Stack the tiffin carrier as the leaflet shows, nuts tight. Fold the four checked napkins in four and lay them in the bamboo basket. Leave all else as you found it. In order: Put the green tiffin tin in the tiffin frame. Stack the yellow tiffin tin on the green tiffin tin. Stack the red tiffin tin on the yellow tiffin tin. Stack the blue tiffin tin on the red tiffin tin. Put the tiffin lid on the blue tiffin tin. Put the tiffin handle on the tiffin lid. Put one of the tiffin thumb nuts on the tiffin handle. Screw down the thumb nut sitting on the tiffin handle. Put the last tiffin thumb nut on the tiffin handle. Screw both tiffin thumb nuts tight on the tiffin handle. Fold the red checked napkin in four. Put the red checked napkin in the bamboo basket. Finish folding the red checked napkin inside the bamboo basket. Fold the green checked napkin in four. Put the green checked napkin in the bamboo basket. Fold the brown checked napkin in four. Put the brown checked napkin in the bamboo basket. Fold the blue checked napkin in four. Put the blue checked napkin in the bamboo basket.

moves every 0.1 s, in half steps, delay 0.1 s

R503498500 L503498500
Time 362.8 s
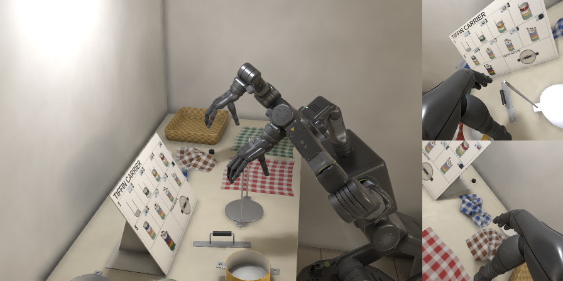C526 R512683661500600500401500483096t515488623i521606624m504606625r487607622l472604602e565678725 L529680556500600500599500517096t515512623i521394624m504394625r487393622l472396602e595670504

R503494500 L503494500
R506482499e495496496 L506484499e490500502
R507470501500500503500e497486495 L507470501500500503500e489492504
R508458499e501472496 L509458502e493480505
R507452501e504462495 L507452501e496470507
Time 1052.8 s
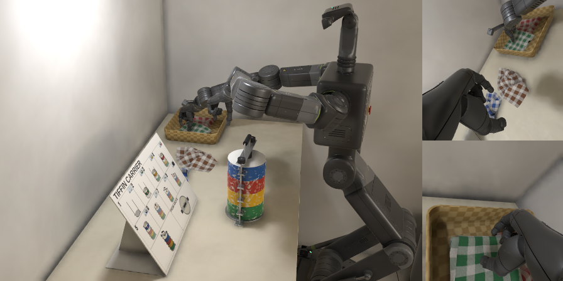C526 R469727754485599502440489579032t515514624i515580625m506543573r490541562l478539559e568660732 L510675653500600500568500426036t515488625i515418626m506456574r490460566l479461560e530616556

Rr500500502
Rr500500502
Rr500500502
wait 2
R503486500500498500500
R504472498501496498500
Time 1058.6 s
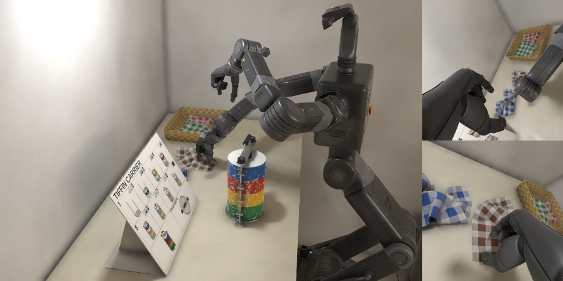C526 R494728665500600500433500574018t515524624i515570625m506544574r490540566l478539560e562667706 L513639625495600507561509421036t515488625i515418626m506456574r490460566l479461560e548622532

R500518500e506522492
R502520501e506522492
R502520501
R502518501
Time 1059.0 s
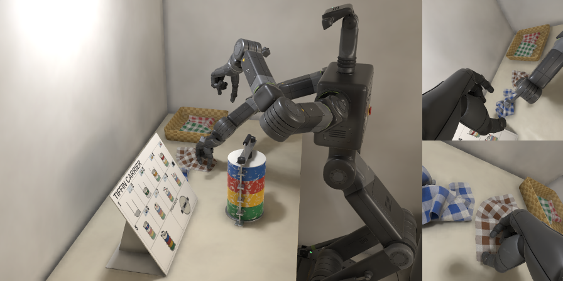C526 R493732665500600500433500574018t515524624i515570625m506544574r490540566l478539560e563671705 L513639624495600507561509421036t515488625i515418626m506456574r490460566l479461560e548622532

R503514500
R504510501
R503504500
hold
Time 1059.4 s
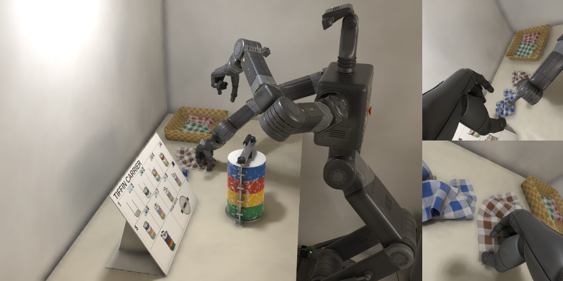C526 R493734665500600500433500574018t515524624i515570625m506544574r490540566l478539560e563672704 L513639624495600507561509421036t515488625i515418626m506456574r490460566l479461560e548622532

hold
hold
Rt500504500i500496500
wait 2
Rt500504500i500495500
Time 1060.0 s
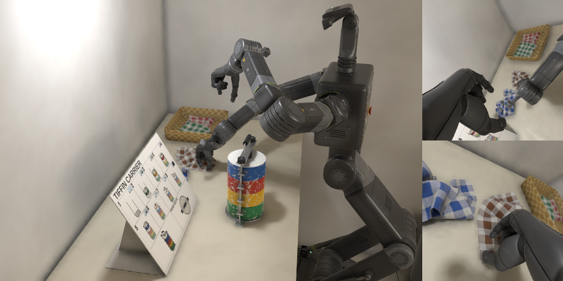C526 R493734665500600501433499574014t515527624i515569626m506543574r490540566l478539560e563672704 L513639624495600507561509421036t515488625i515418626m506456574r490460566l479461560e548622532

Ri500495500
Rt500503500i500494500
R504504501t500501500i500496499
Rt500506499i501491498m500500498r500500498l501500498
Rt501509498i502488497m500500497r500500497l501500497
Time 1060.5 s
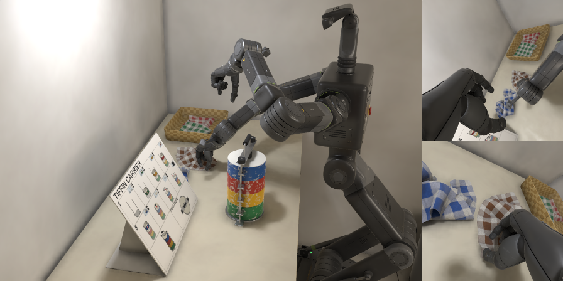C526 R493734665499600501433499574009t515530624i515566626m506543574r490540566l478539560e563672704 L513639624495600507561509421036t515488625i515418626m506456574r490460566l479461560e548622532

Rm500500497
Rt501506498m500500497r500500497l501500497
Rt500504499i500497499m500500497r500500497
Rt500502500m500500497l501500498
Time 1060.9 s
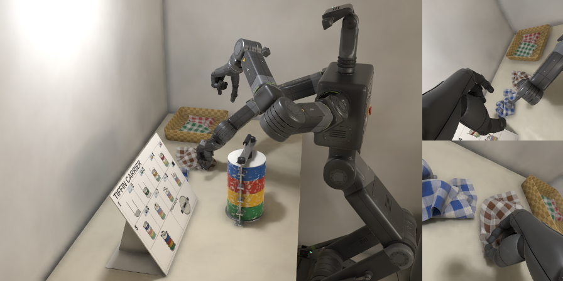C526 R493734664500600500432500574000t516539622i517555623m507543570r490540563l479539556e563672704 L513639624495600507561509421036t515488625i515418626m506456574r490460566l479461560e548622532

Rt500500501i500500501m500500497r500500497l500500498
Rt500498501i500502501m500500497l500500498
Rt500499501i500500501r500501498l500501499
Rt500507498i501493498m500501499l500501499
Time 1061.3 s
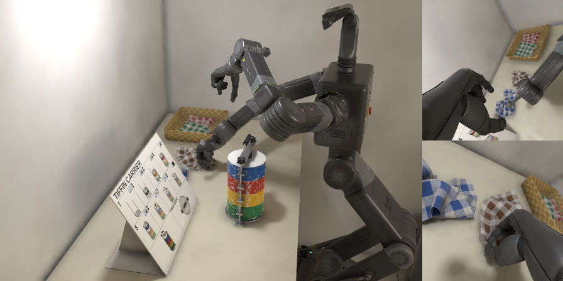C526 R493734664500600500432500574000t516539622i517554623m507544567r490540559l479539554e563672704 L513639624495600507561509421036t515488625i515418626m506456574r490460566l479461560e548622532

Rt501514495i502487495m500501499
Rt501516494i502485493m500501498r499501499l500501499
Rr499501498l500501498
Ri503485494m500500498
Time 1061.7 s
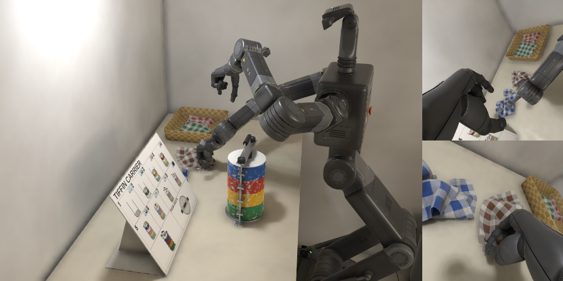C526 R493734665500600500433500574000t515543622i517551623m507545565r490541558l479541553e563672704 L513639624495600507561509421036t515488625i515418626m506456574r490460566l479461560e548622532

Rr500501498
Rr500501499
R502500501t502514494i501486493
Rr500501499
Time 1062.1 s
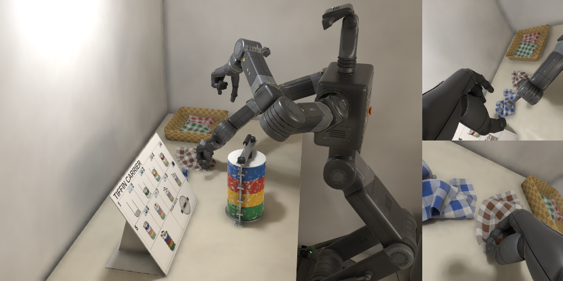C526 R493734665500600500433500574000t515542622i519551624m507545563r490542556l478541551e563672704 L513639625495600507561509421036t515488625i515418626m506456574r490460566l479461560e548622532

Ri501486493
Rt503515494
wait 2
R503494500
R504488501500498500500
R506480502
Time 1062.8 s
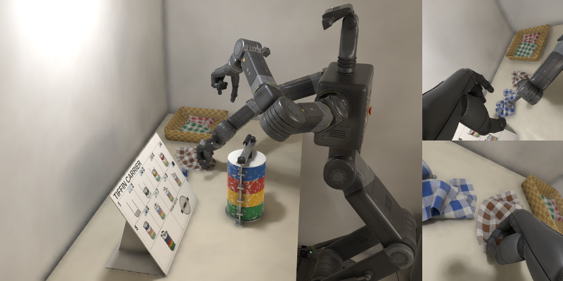C526 R493734664500600500432500574000t514543622i517551623m507545563r490543556l478541551e563672704 L513639624495600507561509421036t515488625i515418626m506456574r490460566l479461560e548622532

R507474504500496500500
R512474502500490503500m500501499r500501500
R513474503503484505500
R516476503505482507500t501499502i499502502m499499511r500498510l501498508
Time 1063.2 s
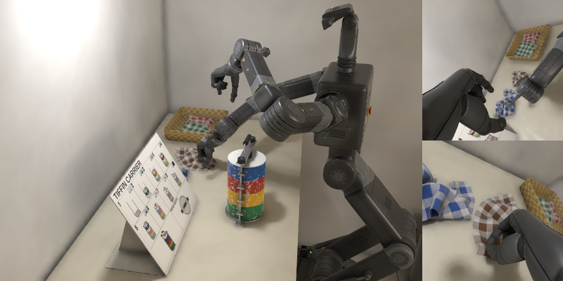C526 R495730665499600501429499570000t514542622i517551623m507545563r490543556l478541551e563670709 L513639624495600507561509421036t515488625i515418626m506456574r490460566l479461560e548622532

R516478505505482507500r500497510
R517484504505486504500t501500502i500500502
R513488503503490503500t501501500i500497500m500500503
R509492502t502510497i502490496m500500499r500500499l500500499
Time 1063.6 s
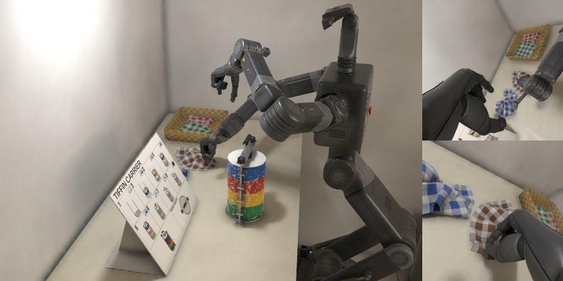C526 R497726665495600504422494562000t514541625i516554626m506544574r490540566l479539559e564669714 L513639625495600507561509421036t515488625i515418626m506456574r490460566l479461560e548622532

R503496503502498501500t502519493i503481492m501500497r500500497l500500497
Rt502518493i503483493l501500497
Rt501508497i500493497m500500497r500500497
Rt501502499i498497499m500500497l500500498
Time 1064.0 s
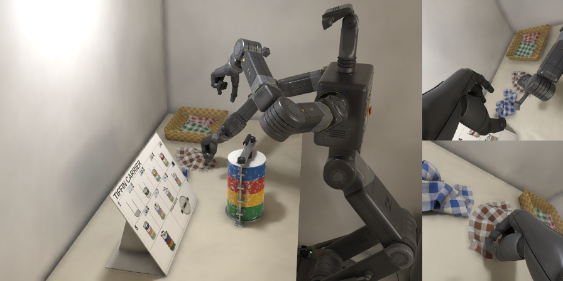C526 R498726666495600505421493561000t515543624i520551626m507544571r490540563l479539557e564669714 L513639624495600507561509421036t515488625i515418626m506456574r490460566l479461560e548622532

R502498501500498500500t500499500i498500500m500500498l500500499
R497498500498494499500t500487501i498513501m500500501r500500501l500500501
R493498502498490499500t500475501i498525501m500500505r500500502l500500504
R489496501497486497500t500474500i498526500
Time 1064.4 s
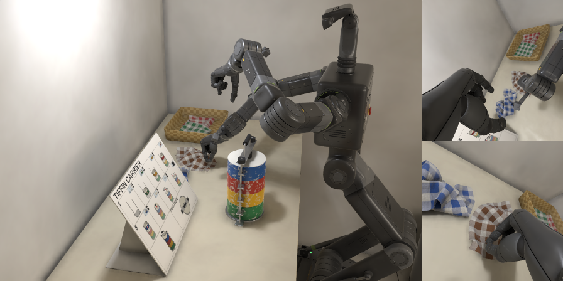C526 R497726665495600504419494559000t514536625i517558626m506544570r490540562l479539556e564669715 L513639624495600507561509421036t515488625i515418626m506456574r490460566l479461560e548622532

R487496503497484497500m500500502r500500502l500500502
R486496501497482497500m500500501r500500502l500500501
R487498503498482496500t501497499i500502499
R487498500498482496500t501499500i500500499
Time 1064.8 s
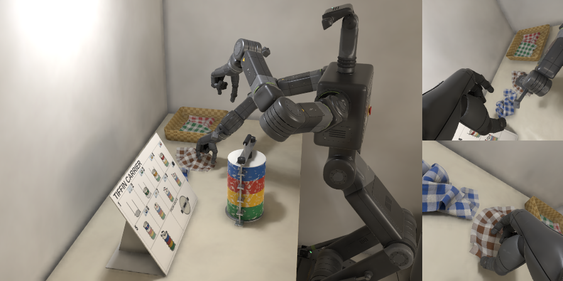C526 R494726666497600502413496550032t514514624i515580626m506544574r490540565l479539559e564668717 L513639625495600507561509421036t515488625i515418626m506456574r490460566l479461560e548622532

R487498500497482497500t501500500i500499499r500500501
R487498500497482497500
R490496502498484499500
R493496502498488499500
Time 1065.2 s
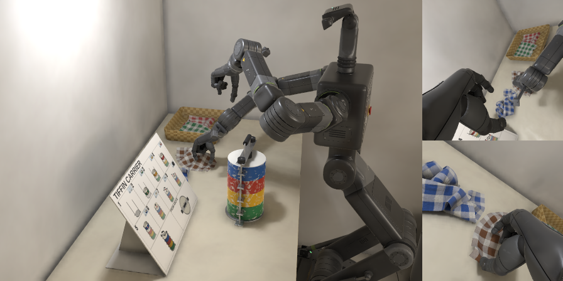C526 R491726665499600501408499539032t515514624i515579625m506544574r490540566l478539559e564667718 L513639624495600507561509421036t515488625i515418626m506456574r490460566l479461560e548622532

R497498500
hold
hold
R502498501
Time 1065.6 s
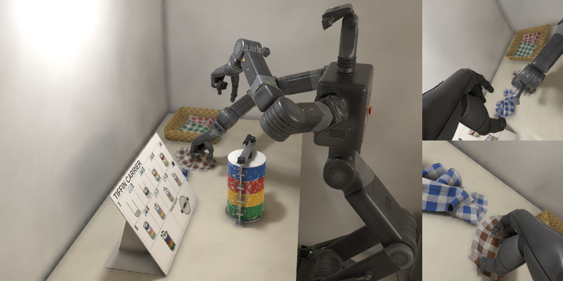C526 R490726665500600500406500535032t515514624i515579625m506544574r490540566l478539559e564667718 L513639624495600507561509421036t515488625i515418626m506456574r490460566l479461560e548622532

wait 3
R502502501t500503500i500498500
R498506499500498500500t500507500i500493500m500500498r500501498l500500499
R497510497t500502500i500499500m500500501r500501500l501500500
R496512499t500506500i500495500m500500499r500500499l500500499
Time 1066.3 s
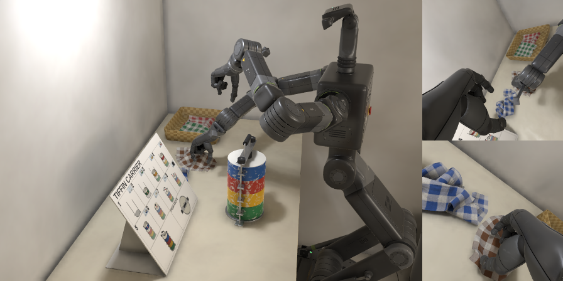C526 R490727665500600500406500535025t515518624i515575625m506544573r490541565l479539559e564668717 L513639625495600507561509421036t515488625i515418626m506456574r490460566l479461560e548622532

R496514499t500498500i500502500m500500501r500500501l500500501
R496516499500498500500i500502500
R498516499
R500516500
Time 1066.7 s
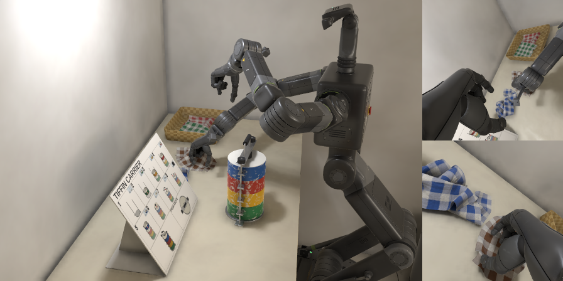C526 R489730665500600500406500534028t515517624i515577625m506544574r490540566l478539560e564670716 L513639624495600507561509421036t515488625i515418626m506456574r490460566l479461560e548622532

R502516501
R502516501
R502512501e505516494
R503508500e505518494
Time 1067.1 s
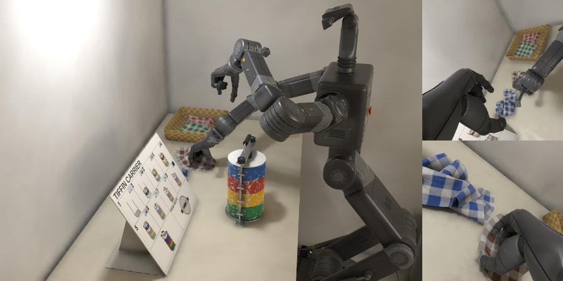C526 R488734665500600500406500534029t515517624i515577625m506544574r490540566l478539560e565672715 L513639625495600507561509421036t515488625i515418626m506456574r490460566l479461560e548622532

Re504514495
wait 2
Rt501503500i500498500
Rt500508500i500492500
Rt500504500i500494500
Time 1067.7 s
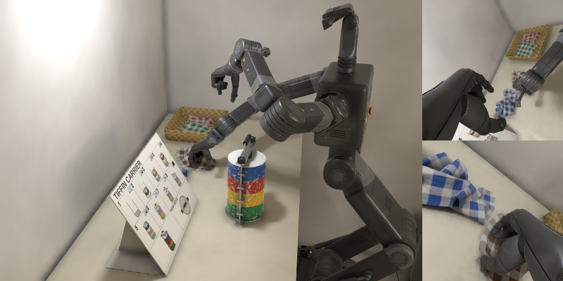C526 R489734665500600500406500534028t515517624i515577625m506544574r490540566l478539560e565673715 L513639624495600507561509421036t515488625i515418626m506456574r490460566l479461560e548622532

Rt501505500m500500499r500500499l501500499
Rt501509499i501492499m500500497r500500497l501500497
Rt501510498i501491498
Rt501510498i501491498m500500497r500500497
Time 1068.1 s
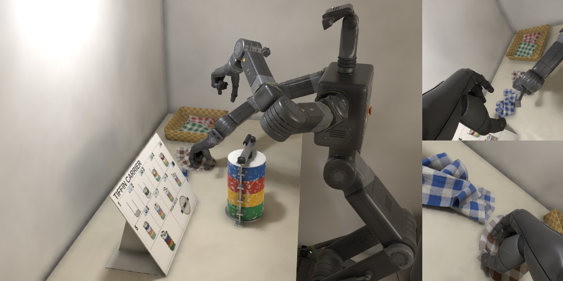C526 R489734665500600500406500534017t515525624i515570625m506544572r490540564l479539558e565673715 L513639624495600507561509421036t515488625i515418626m506456574r490460566l479461560e548622532

Rt501507499i501494499m500500497r500500497l501500497
Rm500500497
Rt500503500i500497500m500500497r500500497
Rt500503500i500497500m500500497r499500497l500500498
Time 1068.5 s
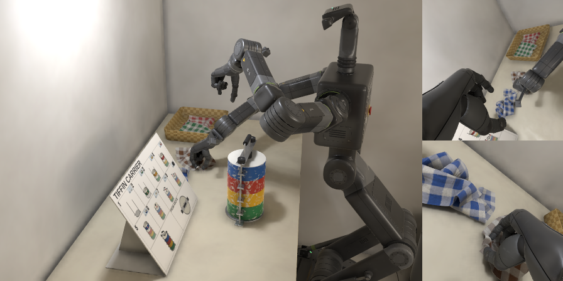C526 R489734665500600500406500534005t516533622i517562623m507544568r491540561l480539555e565673715 L513639624495600507561509421036t515488625i515418626m506456574r490460566l479461560e548622532

Rt500503500i500497500m500500497l500500498
Rt500504500i500497500m500500497r500501497l500500498
Ri500497500r500501498l500501498
Rt500500501i500499500m500501498l500501499
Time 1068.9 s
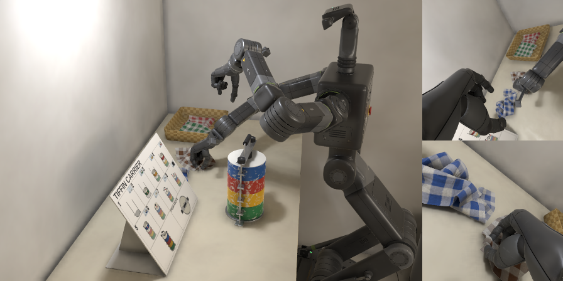C526 R489734665500600500406500534000t516537622i516559624m507544565r490540558l479539553e565673715 L513639624495600507561509421036t515488625i515418626m506456574r490460566l479461560e548622532

Ri499501501m500501500r499502500l500501500
Rt499498501m500501502r500501501l500501501
Rt499500500i500499500m500500504r500500503l500500502
Rt500508498i501491498
Rt502515494i503484494m500500501r499500500
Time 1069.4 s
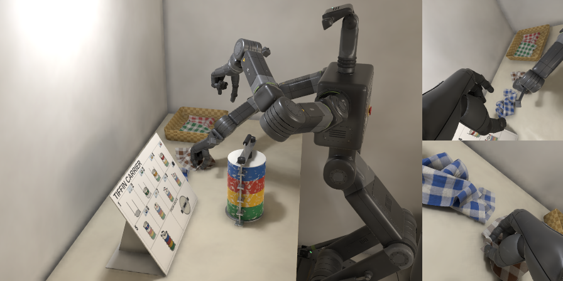C526 R489734664500600500406500534000t515537623i516559624m507544566r490541559l478541553e565673715 L513639624495600507561509421036t515488625i515418626m506456574r490460566l479461560e548622532

Rt502516494i503484494m500500498r500501498l500501499
Rm500500497l500501498
Rm500500497r500501498
Ri502486494m500501498r500501498l500500498
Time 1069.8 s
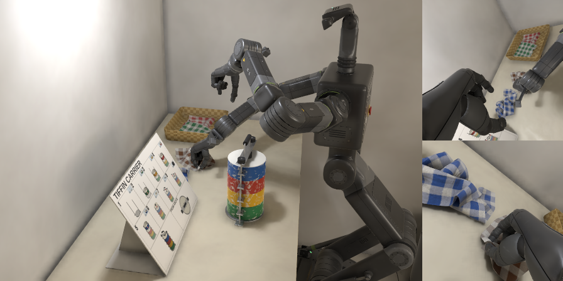C526 R489734665500600500406500534000t516540622i517555623m507544565r490542558l478541552e565673715 L513639625495600507561509421036t515488625i515418626m506456574r490460566l479461560e548622532

Rt502515494
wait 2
R502494501t501515494
R503486503
R504478501i502485494
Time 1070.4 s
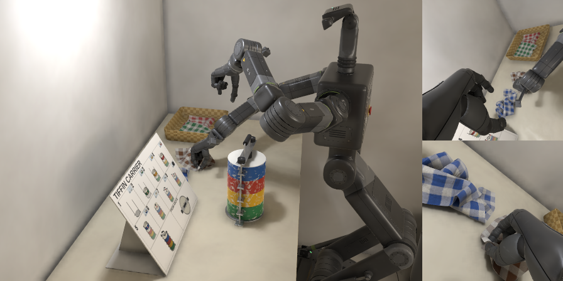C526 R489733665500600500406500534000t516541622i517555624m507545563r490543556l478541551e565673715 L513639624495600507561509421036t515488625i515418626m506456574r490460566l479461560e548622532

R507474501
R512474502500500503500
R516476505501500506500
R522480505502502507500t501516494
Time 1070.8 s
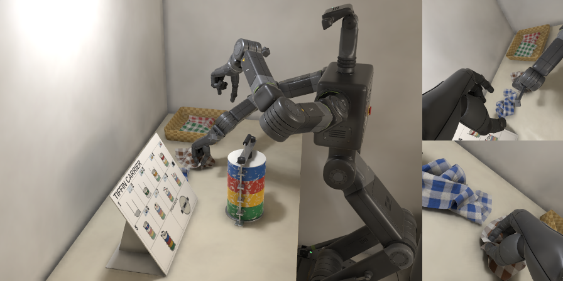C526 R490729665498600500406498534000t516540622i518555624m507545563r490543556l478541551e566672718 L513639624495600507561509421036t515488625i515418626m506456574r490460566l479461560e548622532

R526482506m500500499
R531484507502502504500i501485493
R532486508502500504500i501484493
R529492508502500504500
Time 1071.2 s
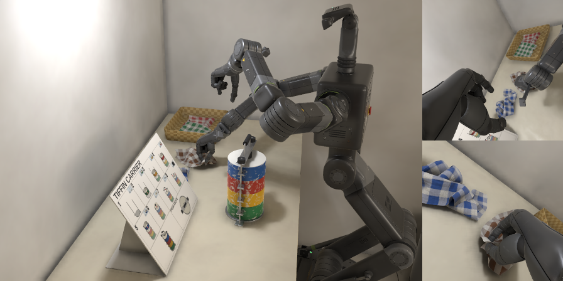C526 R495726666495600502406495535000t515541623i516555624m507545562r490543556l478541551e567672722 L513639624495600507561509421036t515488625i515418626m506456574r490460566l479461560e548622532

R523494506502500504500
R515496504
hold
hold
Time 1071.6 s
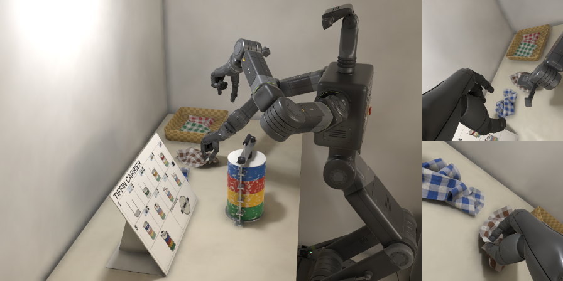C526 R498726667493600503407493535000t515541623i516555624m507545562r490543556l478541551e568672724 L513639624495600507561509421036t515488625i515418626m506456574r490460566l479461560e548622532

hold
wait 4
B494499498
B483497494
B469495490
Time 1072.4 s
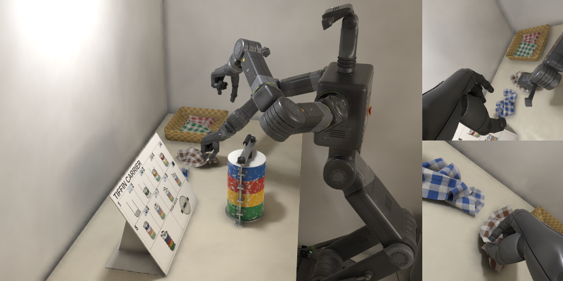C526 R499726667494600502407493535000t515541623i516555624m507545562r490543556l478541551e571672724 L514640625495600507560508421036t515488625i515418626m506456574r490460566l479461560e551622532

B458494486
B448493483
B441492480
B438491479
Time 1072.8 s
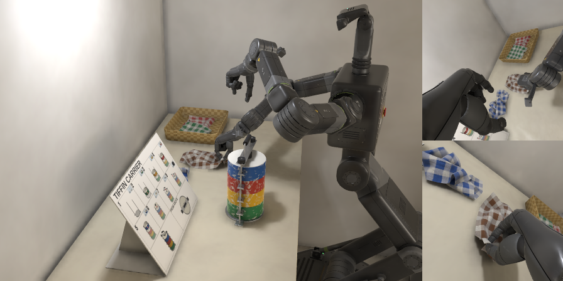C526 R519725667493600503408493539000t515541623i516555624m507545562r490543556l478541551e595672721 L533639624495600507557509418036t515488625i515418626m506456574r490460566l479461560e566622530

B437491479
B438491479
B442492480
B447492482
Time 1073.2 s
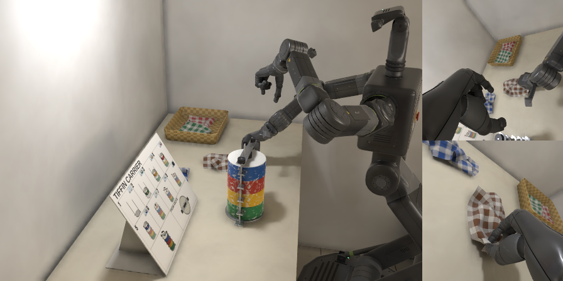C526 R547725667493600503411493545000t515541623i516555624m507545562r490543556l478541551e626672716 L557639623495600507552509415036t515488625i515418626m506456574r490460566l479461560e584622527

B456493485
B468495489
B479497493
hold
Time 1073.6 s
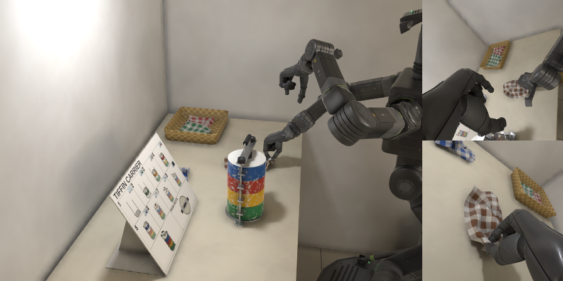C526 R565725666493600504413492548000t515541623i516555624m507545562r490543556l478541551e643672712 L575639621495600508548509413036t515488625i515418626m506456574r490460566l479461560e595622525

hold
hold
hold
hold
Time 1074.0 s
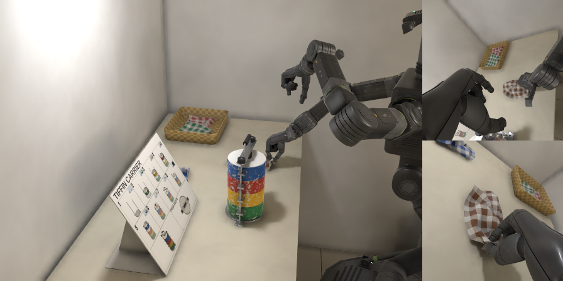C526 R565726666494600503413493549000t515541623i516555624m507545562r490543556l478541551e643672712 L573639622496600507548508413036t515488625i515418626m506456574r490460566l479461560e595622525

hold
hold
hold
hold
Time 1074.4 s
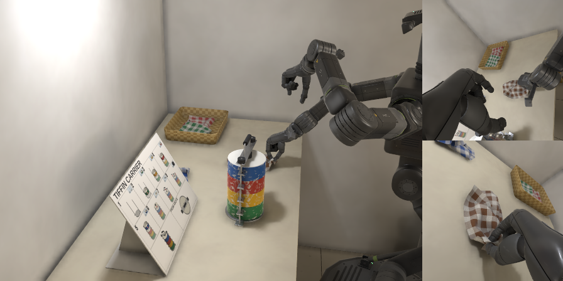C526 R566725666494600504413493549000t515541623i516555624m507545562r490543556l478541551e643672712 L574639622496600508548509413036t515488625i515418626m506456574r490460566l479461560e595622525

R506498515500496500500 L504508508500502500500
R513496531500490500500 L507516516498506499500
R519496552500486500500 L511528527497508500500
R523496563498482499500 L511536534496510499500
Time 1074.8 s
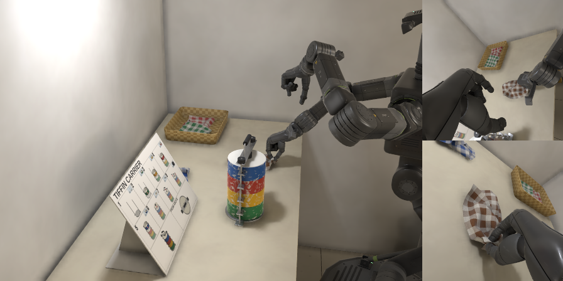C526 R567725669494600503411493545000t515541623i516555624m507545562r490543556l478541551e647672718 L575641623497600507546508412036t515488625i515418626m506456574r490460566l479461560e594622526

R522496567498480499500 L509540536497510497500
R522494567498478499500e545482562 L506542536498512499500
R520494568498478499500e546478558 L506540536498512499500
R518494569498478499500e548478555 L506540536497510500500
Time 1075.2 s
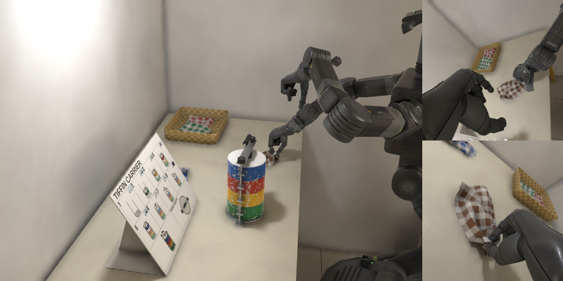C526 R571725682494600502406494532000t515541623i516555624m507545562r490543556l478541551e655669730 L576650630498600505539506408036t515488625i515418626m506456574r490460566l479461560e590622530

R518494569498478499500 L504538537497510500500
R518496569500478500500 L504540537498510499500
R517496571500478500500 L501538537500510500500
R515496570500478500500 L501538537500510500500
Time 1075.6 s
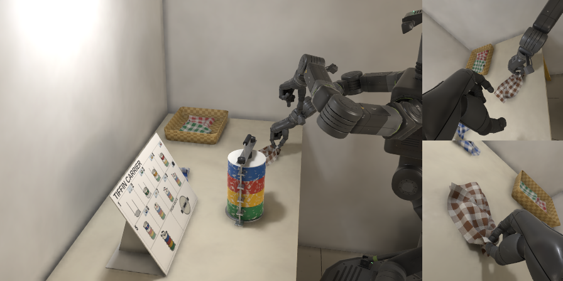C526 R574724696495600501402495518000t515541623i516555624m507545562r490543556l478541551e665666739 L576658638499600504533504406036t515488625i515418626m506456574r490460566l479461560e586621536

R513494570500478500500 L502538538500510500500e482498532
R513494570500476500500 L502538538498508499500e482494534
R511494571500476500500 L502538538499508502500
R510494573500476500500e535474523 L501538537499510502500
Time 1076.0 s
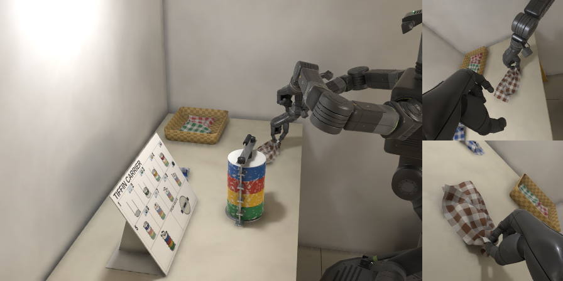C526 R576724709495600500400495502000t515541623i516555624m507545562r490543556l478541551e673662745 L576666645500600503527503404036t515488625i515418626m506456574r490460566l479461560e583621543

R510496570499478502500e526478519 L500538538499510502500
R508494569499478502500 L500538538498510499500
R508496569500478500500 L500538538498510499500
R506492569502478501500 L497536539500510500500
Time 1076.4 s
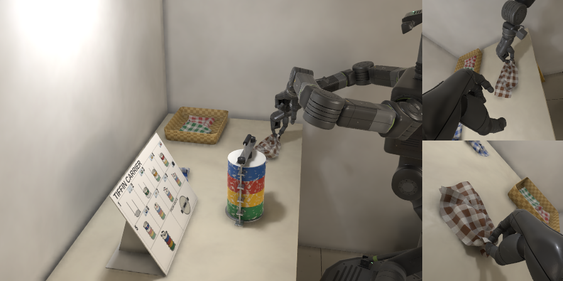C526 R578723723495600499401495487000t515541623i516555624m507545562r490543556l478541551e678658748 L575674653500600502520501402036t515488625i515418626m506456574r490460566l479461560e579622551

R506494569502478501500 L497536539499508502500
R506496572500478500500 L498536540500508500500
R504496571500480500500 L498536540498510499500
R502496567500480500500 L497536539500510500500e488506547
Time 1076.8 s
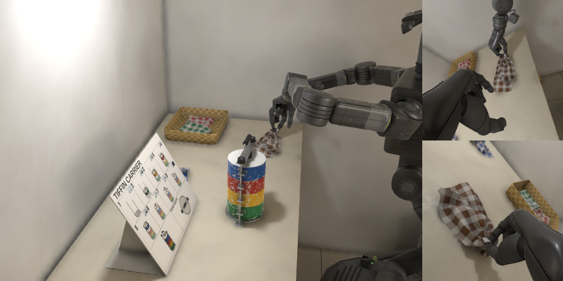C526 R578723737495600498404495473000t515541623i516555624m507545562r490543556l478541551e679661748 L575681660500600501514501401036t515488625i515418626m506456574r490460566l479461560e575625559

R503494554502482501500 L497528532499508502500e490508538
R501496537502486501500 L499518520e494504526
R502496517 L501510508500502500500
hold
